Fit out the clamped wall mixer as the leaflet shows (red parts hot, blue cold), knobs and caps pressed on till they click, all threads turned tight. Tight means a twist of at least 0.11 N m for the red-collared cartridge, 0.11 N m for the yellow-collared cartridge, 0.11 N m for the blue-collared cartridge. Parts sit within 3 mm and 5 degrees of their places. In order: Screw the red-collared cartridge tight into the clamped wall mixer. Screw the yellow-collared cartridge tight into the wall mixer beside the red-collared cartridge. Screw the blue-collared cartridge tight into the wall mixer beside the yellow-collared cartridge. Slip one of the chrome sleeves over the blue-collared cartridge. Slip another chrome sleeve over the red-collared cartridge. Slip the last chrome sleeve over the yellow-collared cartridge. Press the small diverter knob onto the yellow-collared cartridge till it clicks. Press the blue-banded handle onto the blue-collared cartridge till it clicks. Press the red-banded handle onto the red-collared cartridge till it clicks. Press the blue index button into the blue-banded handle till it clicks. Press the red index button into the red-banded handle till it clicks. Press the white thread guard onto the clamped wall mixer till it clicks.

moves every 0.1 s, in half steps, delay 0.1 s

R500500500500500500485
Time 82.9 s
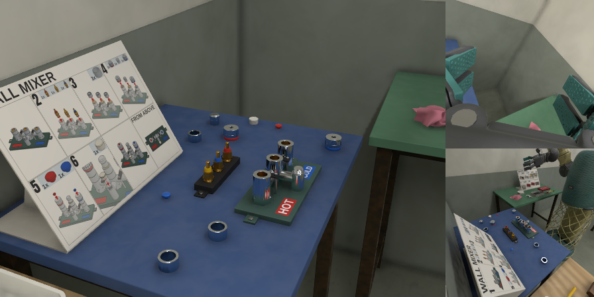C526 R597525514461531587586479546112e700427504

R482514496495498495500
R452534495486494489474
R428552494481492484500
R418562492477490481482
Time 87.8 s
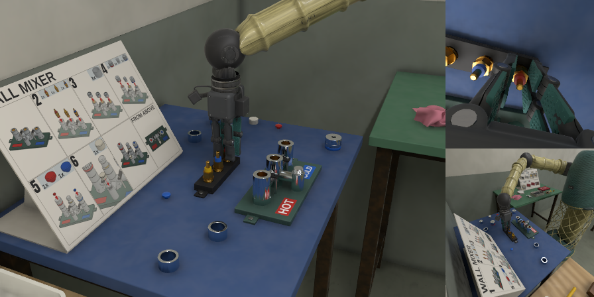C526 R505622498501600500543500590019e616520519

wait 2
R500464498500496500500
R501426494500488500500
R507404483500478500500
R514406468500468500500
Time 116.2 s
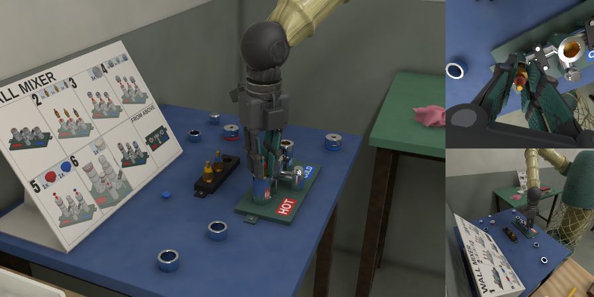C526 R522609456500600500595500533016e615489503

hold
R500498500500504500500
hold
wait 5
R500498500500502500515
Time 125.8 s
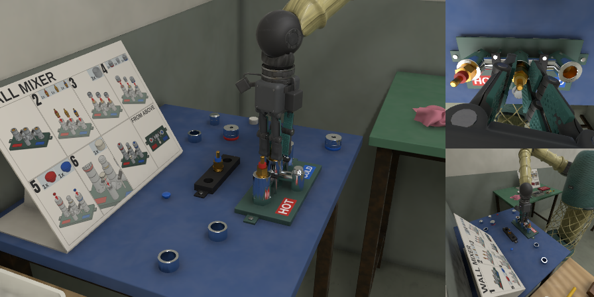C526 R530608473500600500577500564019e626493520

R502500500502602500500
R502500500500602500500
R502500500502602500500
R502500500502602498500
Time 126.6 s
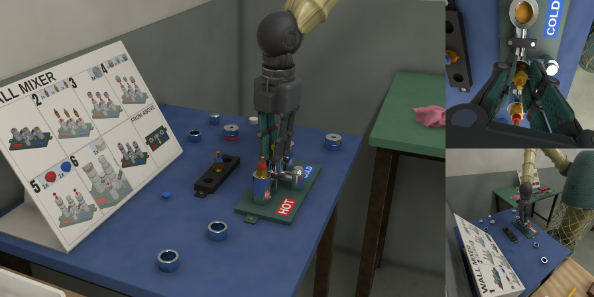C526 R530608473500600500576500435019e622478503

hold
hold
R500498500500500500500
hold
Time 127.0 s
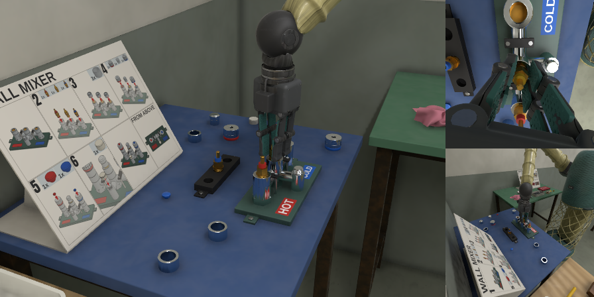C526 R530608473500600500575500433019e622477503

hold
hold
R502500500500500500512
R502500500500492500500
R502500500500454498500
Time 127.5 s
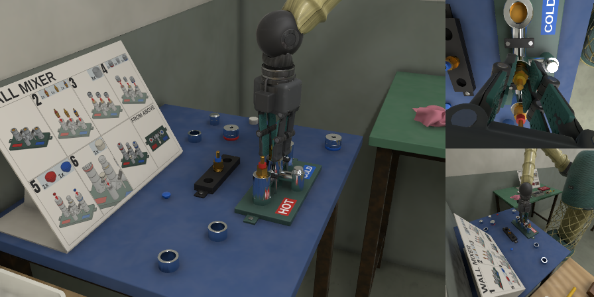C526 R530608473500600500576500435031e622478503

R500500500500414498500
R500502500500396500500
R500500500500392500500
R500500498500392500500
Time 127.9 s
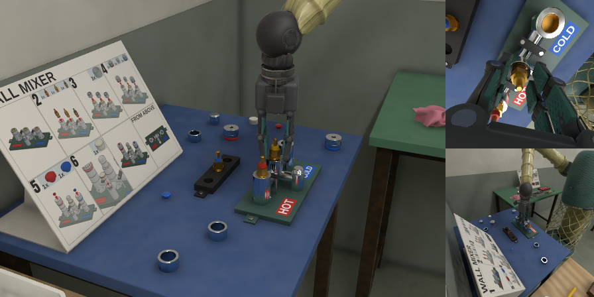C526 R530608474500600500600500503031e624486513

R500500498498394500500
R500502500498394500500
R500502500500394500500
R500500500500394500500
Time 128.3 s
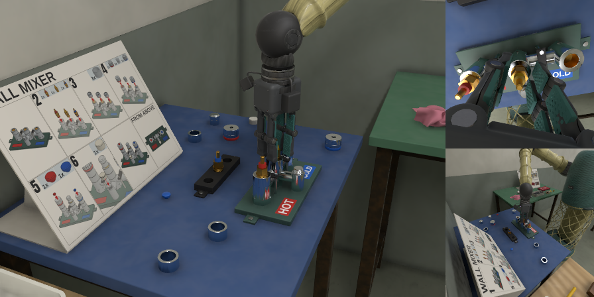C526 R530608474500600500566500575031e626494521

R500500498500394500500e506530522
R500500500498396500500
R500500500498396500500
R498500500500398500500
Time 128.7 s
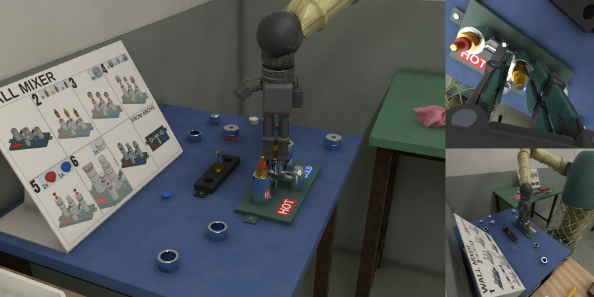C526 R530608474500600500491500600031e628502526

R500500498500400500500
R500500498500398500500
R502502500500398500500
R500500500500398500500
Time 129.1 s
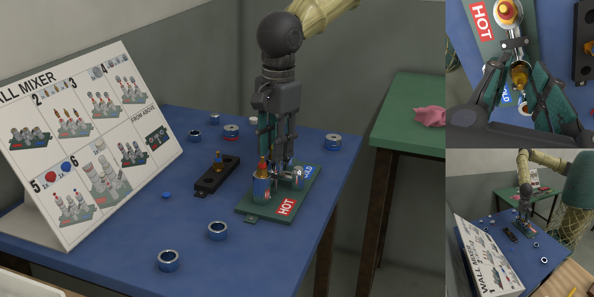C526 R530608474500600500424500565031e629508529

R500500500500398498500
R498500498500398498500
R500500498500400500500
R500500498498398500500
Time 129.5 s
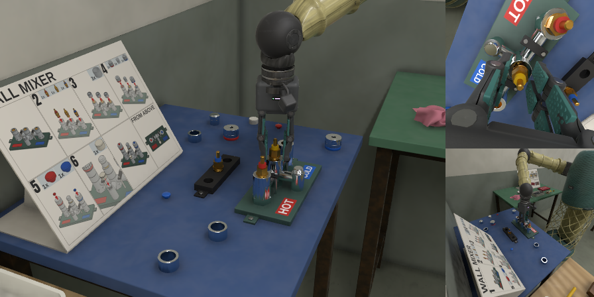C526 R530608473500600500400500492031e629513532

R500500500498398500500
R500500500500398500500
R500502500500398500500
R500500498500398500500
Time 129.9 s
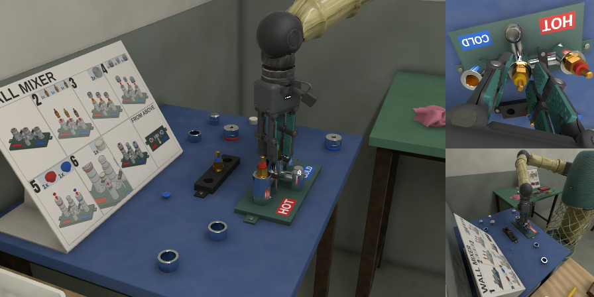C526 R530608473500600500435500424031e630517533

R500498500500400500500
R500500500500400500500
R500500500500398500500
R500500498500408500500e501526506
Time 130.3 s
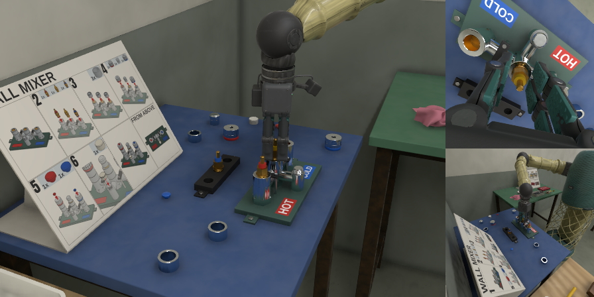C526 R530608474500600500507500400031e630521535

R500500498500446500500
R500502500500482500500
hold
R500498498
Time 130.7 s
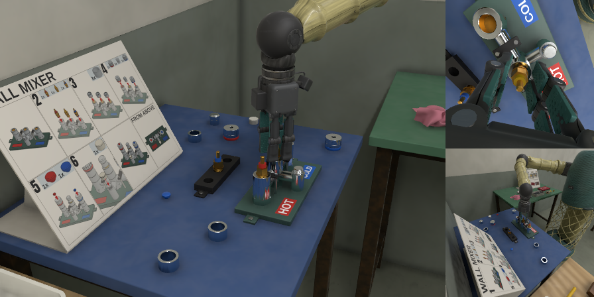C526 R530608474500600500532500405031e630523535

hold
R500500500500500500469
R500500500500502500500
R500500500500504500500
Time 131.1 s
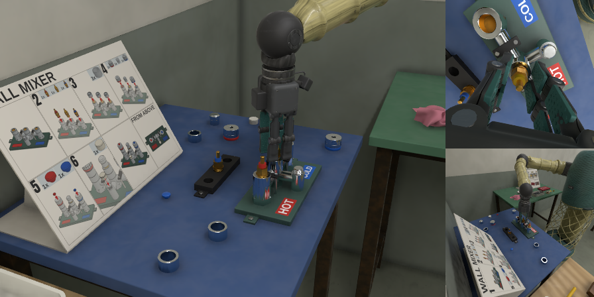C526 R530608474500600500531500405017e630523535

R500502498500530498500
R500502498500570500500
R500502498502594500500e498496498
R502502500502600500500
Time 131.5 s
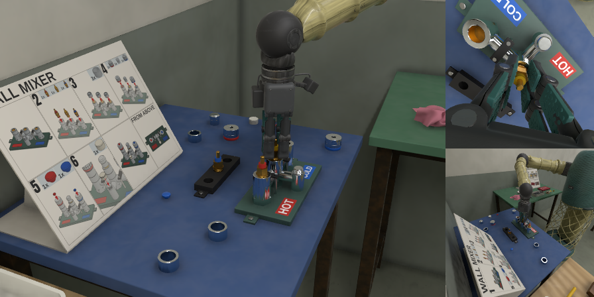C526 R530608473500600500486500401016e630522535

R502502500500602500500
R502502500500602500500
R502502500502600500500
R502502500500600500500
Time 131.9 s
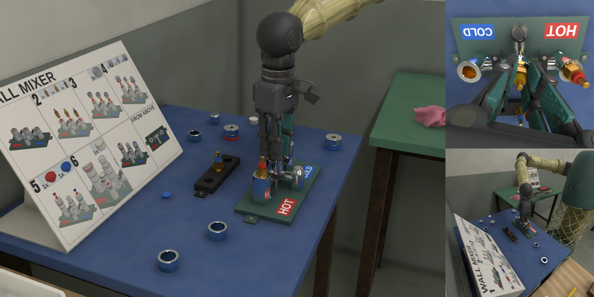C526 R530608473500600500421500439016e630519534

R502502500500602500500
R502502500502602500500
R502502500500600500500
R502500500500600500500
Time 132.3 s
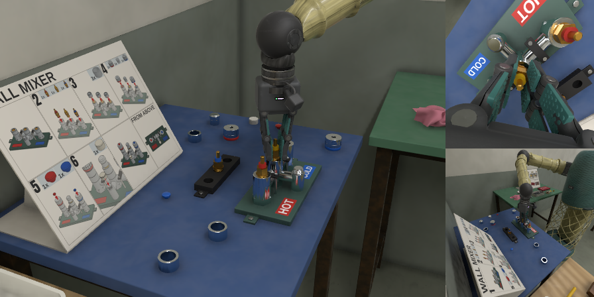C526 R530608473500600500401500512016e629515533

R502500500502602500500
R502500500502602500500
R502500500500600500500
R502500500500600500500
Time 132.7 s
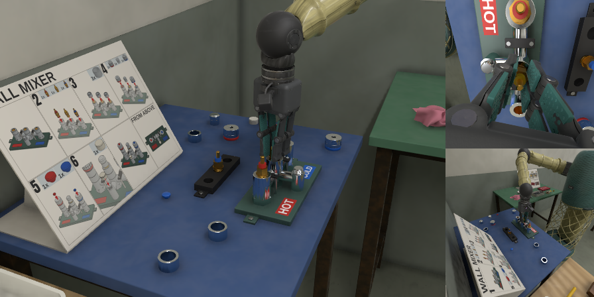C526 R530608473500600499437500578016e629510531

R502500500502602498500
R502500500502602498500
R502500500502600500500
R502500500502600500500
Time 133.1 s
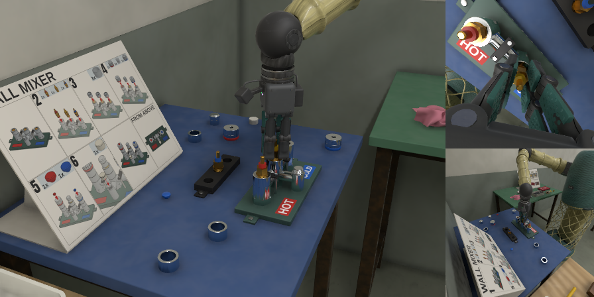C526 R530608473500600500510500600016e628505528

R502500500502600500500
R502500500502602500500
R502500500500604500500
R502500500500606500500
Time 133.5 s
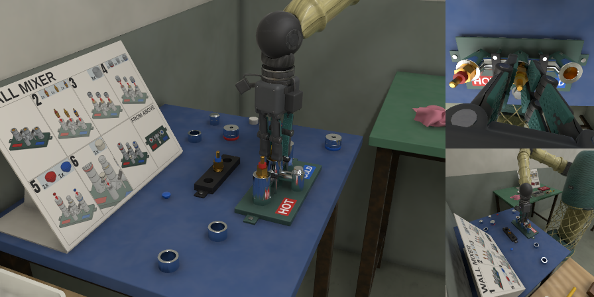C526 R530608473500600499577501564016e627499524

R502500500502606498500e492472478
R502500500502606498500
R502500500500606500500
R502500500502606500500
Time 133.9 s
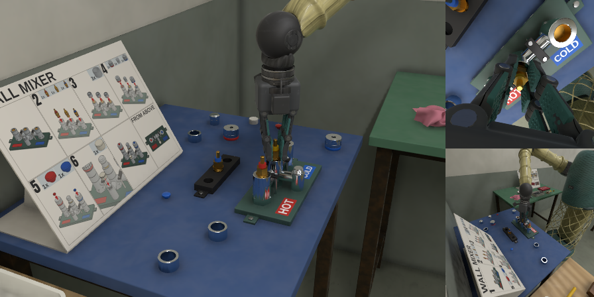C526 R530608473499600499599500488016e626492519

R502500500502606498500
R502500500500594498500
R502500500502572498500
R502500500502558498500e489462453
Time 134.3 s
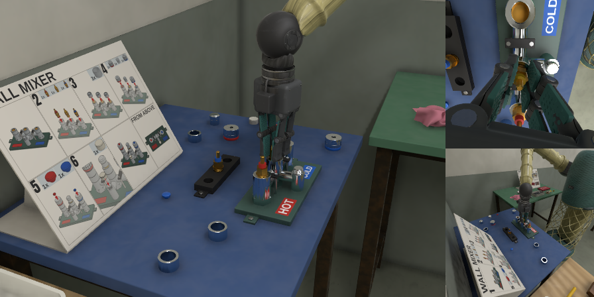C526 R530608473500600500568500427016e624485512

R502500498500554498500e481438419
R502500500500536498500e483446423
R500500500502514498500
hold
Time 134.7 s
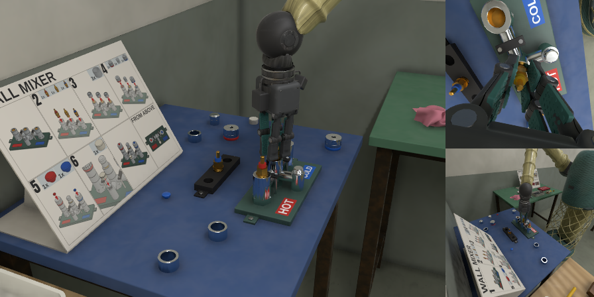C526 R530609473500600500546500411016e621476500

hold
R502500500500498500515
R502500500500490500500
R500500500500452500500
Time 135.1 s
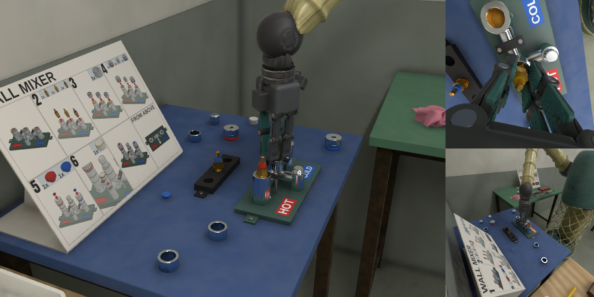C526 R530609473500600500549500413032e621476500

R500500500500412500500
R500500500500396500500
R500500500500394500500
R500500500500394500500
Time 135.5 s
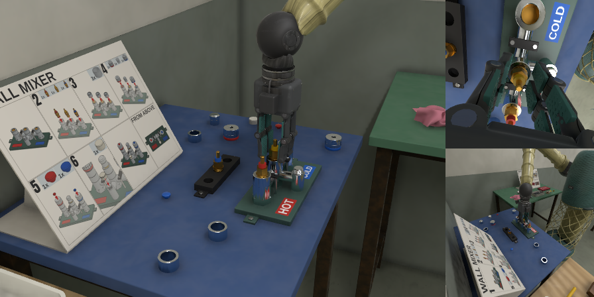C526 R530608474500600500595500468031e624484511

R500500500500394500500
R500500498500394500500
R500500500500394500500
R500502498500392500500
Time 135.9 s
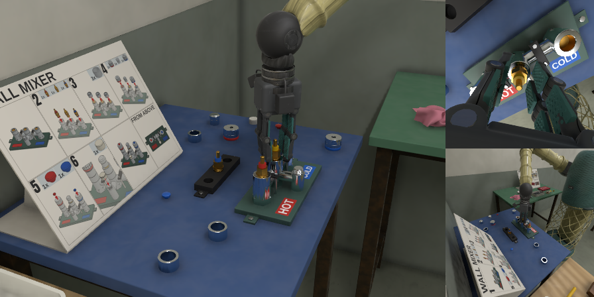C526 R530608473500600500588500547031e626492519

R500500500500394500500
R500500498500396500500
R500500498500398500500
R500500500500398498500
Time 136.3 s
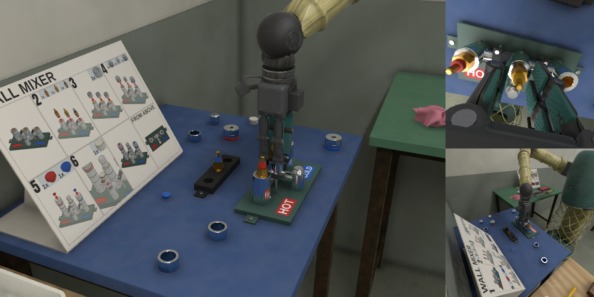C526 R530608473500600500527500596031e627500525

R500500500498398498500
R500500500498398500500
R500502500500398500500
R500500498500398500500
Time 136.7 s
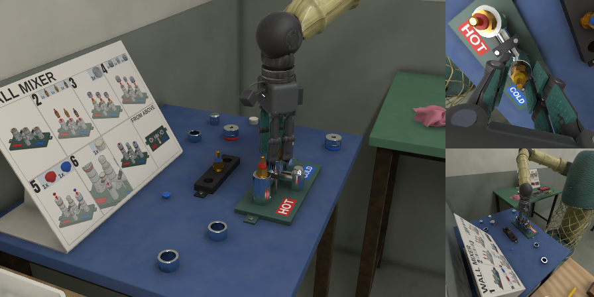C526 R530609474500600500451500587031e628507529

R498500498500400500500
R500502500500400500500
R500500500498398500500
R500500500500398500500
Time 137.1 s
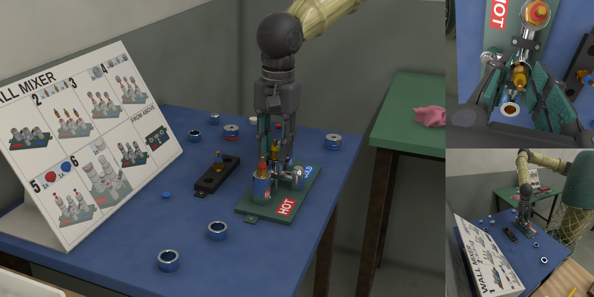C526 R530609474500600500404500527031e629512531

R500500498500398500500
R500500498500398498500
R500500500500398498500
R500500500500398500500
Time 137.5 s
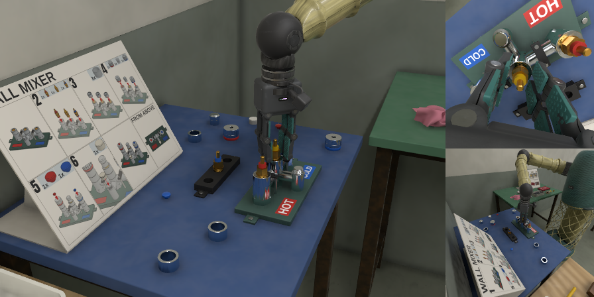C526 R530609474500600500413500451031e629516533

R500500498500400500500
R500500498500400500500
R500500500498398500500
R500500500498408500500
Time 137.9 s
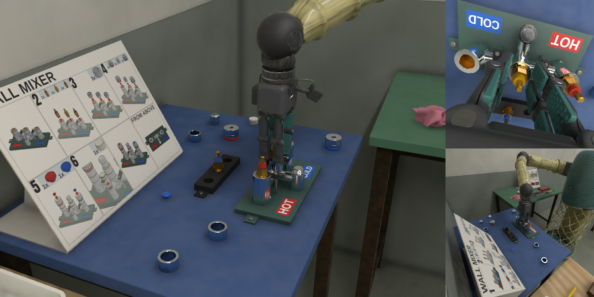C526 R530609473500600500472500404031e630520534

R500500500500446500500
hold
hold
R500498500500500500500
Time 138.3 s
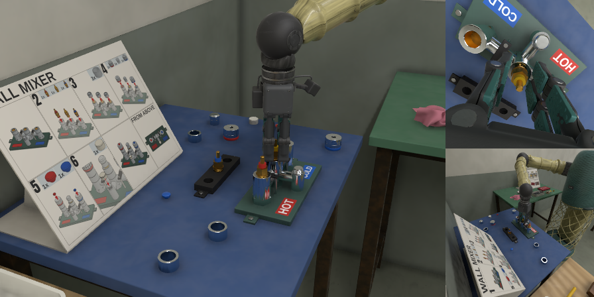C526 R530609473500600500496500400031e630521535

hold
R500500500
R500500498502500500469
R500500498502502500500
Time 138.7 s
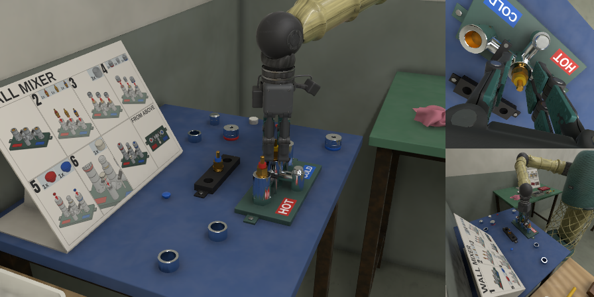C526 R530609473500600500496500400029e630521534

R500500500500514500500
R500500500500552500500
R500500500500586500500
R500500500500600500500
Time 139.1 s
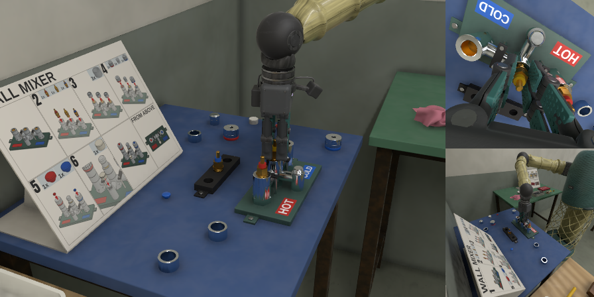C526 R530609473500600500460500408019e630519534

R500500500500604500500
R500500500500604500500
R500500500500602500500
R502500500502602500500
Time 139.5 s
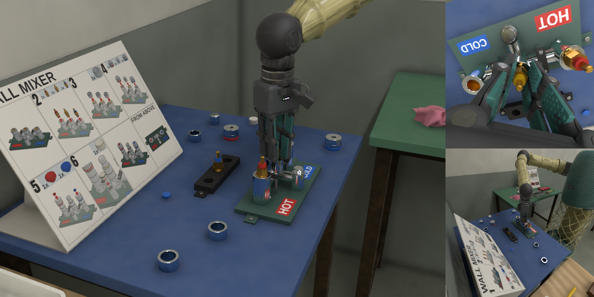C526 R530609473500600500407500464019e629515532

R502500500502604500500
R502500500502604500500
R502500500502602500500
R502500500502602500500
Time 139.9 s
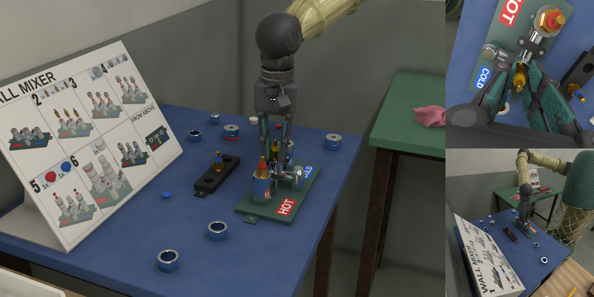C526 R530609473500600500409500541019e628510530

R502500500502602500500
R502500500502602500500
R502500500502604500500
R502500500502604500500
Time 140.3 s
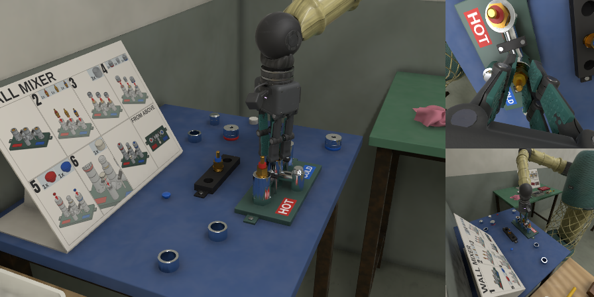C526 R530609473500600499465501594019e628505528

R502500500502602498500
R502500500502602498500
R502500498502604500500
R502500498502604498500
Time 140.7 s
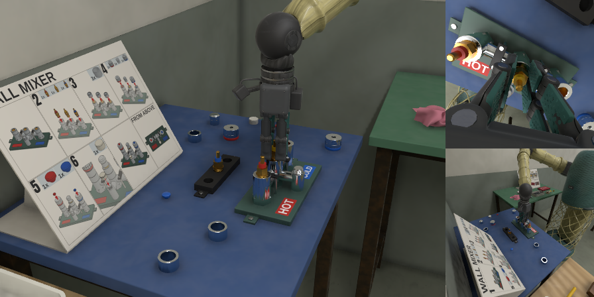C526 R530609474499600499542501591019e627499524

R502500498502596498500
R502500498502570498500
R502500498502546498500
R502500498502536498500
